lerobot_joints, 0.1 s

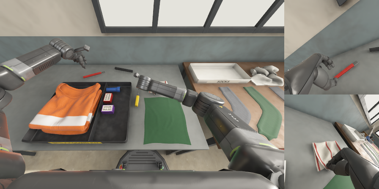R joints 63 14 -77 86 23 -111 112, 523 -92 15, 5 -6 -100, 62 -78 7, 0, tips 15 49 123, 25 48 125, 6 47 125, -10 40 58, -21 40 52. L joints 90 51 -91 71 55 -54 52, 666 412 152, 14 4 -99, -93 -33 -14, 34, tips 15 -22 124, 24 -71 125, 6 -71 125, -10 -41 66, -22 -39 59. Torso joints 279. Base. Head 0 50. Camera 94 2 561, 60 0 -80, 0 -100 0
{"right_j1.pos": 63.0, "right_j2.pos": 14.1, "right_j3.pos": -77.2, "right_j4.pos": 85.9, "right_j5.pos": 22.9, "right_j6.pos": -110.7, "right_j7.pos": 112.0, "right_grip.pos": 0, "right_thumb_x.pos": 15.4, "right_thumb_y.pos": 48.9, "right_thumb_z.pos": 123.3, "right_index_x.pos": 24.7, "right_index_y.pos": 48.2, "right_index_z.pos": 125.1, "right_middle_x.pos": 5.7, "right_middle_y.pos": 47.4, "right_middle_z.pos": 124.7, "right_ring_x.pos": -9.7, "right_ring_y.pos": 40.3, "right_ring_z.pos": 58.1, "right_little_x.pos": -21.4, "right_little_y.pos": 40.1, "right_little_z.pos": 52.5, "left_j1.pos": 90.3, "left_j2.pos": 51.2, "left_j3.pos": -90.6, "left_j4.pos": 71.2, "left_j5.pos": 55.5, "left_j6.pos": -54.2, "left_j7.pos": 51.8, "left_grip.pos": 36, "left_thumb_x.pos": 15.2, "left_thumb_y.pos": -22.2, "left_thumb_z.pos": 124.1, "left_index_x.pos": 23.7, "left_index_y.pos": -71.4, "left_index_z.pos": 125.2, "left_middle_x.pos": 5.9, "left_middle_y.pos": -71.4, "left_middle_z.pos": 124.9, "left_ring_x.pos": -9.8, "left_ring_y.pos": -40.5, "left_ring_z.pos": 65.9, "left_little_x.pos": -21.7, "left_little_y.pos": -39.5, "left_little_z.pos": 59.3, "t1.pos": 278.9, "forward.pos": 0.0, "left.pos": 0.0, "turn_left.pos": 0.0, "pan.pos": 0.1, "tilt.pos": 50.1}

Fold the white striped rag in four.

{"right_j1.pos": 62.8, "right_j2.pos": 14.0, "right_j3.pos": -77.3, "right_j4.pos": 85.6, "right_j5.pos": 23.0, "right_j6.pos": -110.4, "right_j7.pos": 111.9, "right_grip.pos": 0, "right_thumb_x.pos": 19.7, "right_thumb_y.pos": 79.3, "right_thumb_z.pos": 105.7, "right_index_x.pos": 18.1, "right_index_y.pos": 32.4, "right_index_z.pos": 116.9, "right_middle_x.pos": 4.4, "right_middle_y.pos": 32.7, "right_middle_z.pos": 115.3, "right_ring_x.pos": -10.6, "right_ring_y.pos": 43.5, "right_ring_z.pos": 55.5, "right_little_x.pos": -21.4, "right_little_y.pos": 41.1, "right_little_z.pos": 51.5, "left_j1.pos": 90.3, "left_j2.pos": 51.1, "left_j3.pos": -90.6, "left_j4.pos": 71.0, "left_j5.pos": 55.5, "left_j6.pos": -54.2, "left_j7.pos": 51.7, "left_grip.pos": 36, "left_thumb_x.pos": 15.2, "left_thumb_y.pos": -21.7, "left_thumb_z.pos": 124.4, "left_index_x.pos": 23.6, "left_index_y.pos": -72.1, "left_index_z.pos": 125.2, "left_middle_x.pos": 5.9, "left_middle_y.pos": -72.0, "left_middle_z.pos": 125.0, "left_ring_x.pos": -9.9, "left_ring_y.pos": -40.4, "left_ring_z.pos": 66.1, "left_little_x.pos": -21.5, "left_little_y.pos": -39.5, "left_little_z.pos": 59.4, "t1.pos": 278.7, "forward.pos": -0.1, "left.pos": 0.2, "turn_left.pos": 0.0, "pan.pos": 0.2, "tilt.pos": 50.1}
